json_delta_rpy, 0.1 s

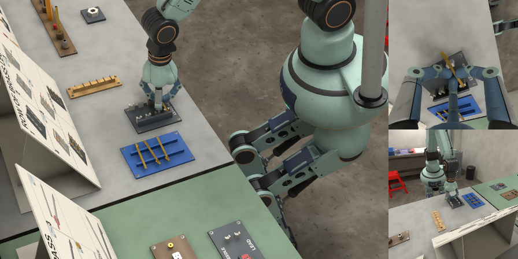R 433 111 819, 0 0 -100, -74 68 0, 8, tips 0 -12 132, 11 6 132, -10 6 133. Camera 615 1378 2005, -15 -69 -71, -98 18 4

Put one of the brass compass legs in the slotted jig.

{"arm": {"grip": 0.08, "thumb": {"thumb_x": 0.0, "thumb_y": -1.0, "thumb_z": 0.6}}}
